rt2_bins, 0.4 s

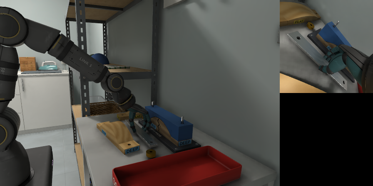R 492 42 838, 0 0 -100, 100 0 0, 25, tips 12 21 104, 17 58 105, 3 58 105. Base. Camera 229 -571 1118, 39 90 -20, 92 -40 1

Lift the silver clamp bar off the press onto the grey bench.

0 129 128 127 128 128 128 173 126 110 133 128 140 131 128 134 130 128 128 128
